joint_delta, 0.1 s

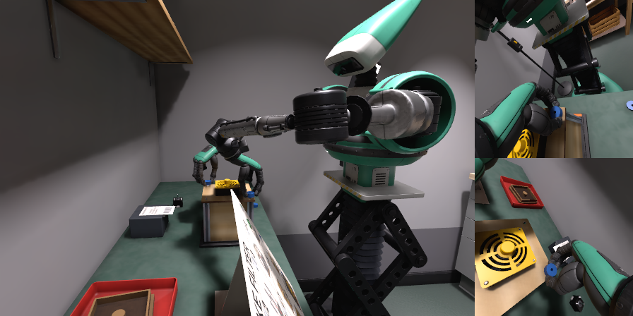R joints 66 48 -68 103 62 -62 20, 519 -114 174, -1 -1 -100, 83 56 -2, 19, tips 15 29 124, 24 64 125, 6 61 124, -10 43 56, -22 42 51. L joints 92 28 -99 88 127 -83 -97, 377 29 177, 1 0 -100, 88 47 1, 20, tips 15 -30 124, 23 -65 125, 6 -64 125, -10 -43 56, -22 -41 51. Torso joints 366. Base. Camera 479 788 450, -8 -98 -21, -100 8 0

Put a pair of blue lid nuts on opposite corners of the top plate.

R501487497529405448666485t504515496i499491497m500498500r500500500l501499501 L495463508468487429412485t502487496i499507498m500506498r500501500l500500500 B500500500
